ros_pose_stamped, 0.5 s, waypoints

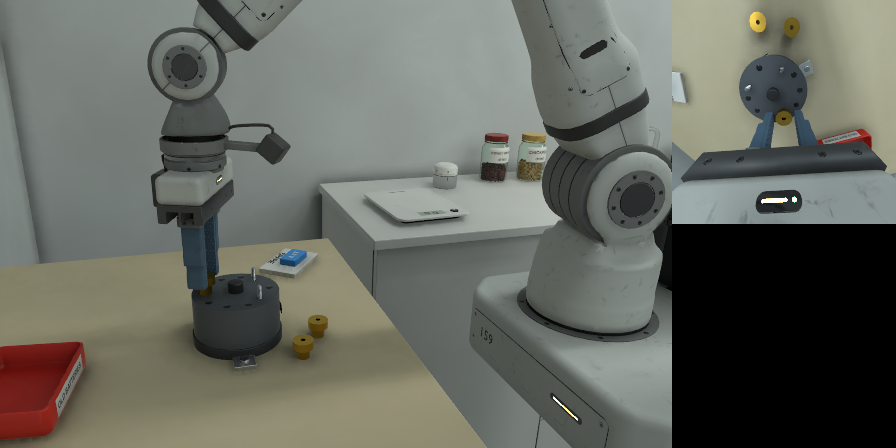R 523 -79 88, 1 0 -100, 39 92 0, 30. Base. Camera 552 519 343, -28 -90 -32, -96 29 1
pose: {position: {x: 0.5229, y: -0.0792, z: 0.0879}, orientation: {x: 0.201, y: 0.980, z: 0.001, w: 0.003}}
gripper: {position: 0.0300}
base: {forward: 0.0000, left: 0.0000, turn_left: 0.000}

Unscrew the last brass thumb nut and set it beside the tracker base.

pose: {position: {x: 0.5225, y: -0.0789, z: 0.0875}, orientation: {x: 0.311, y: 0.951, z: 0.000, w: 0.002}}
gripper: {position: 0.0293}
base: {forward: 0.0001, left: 0.0000, turn_left: 0.000}
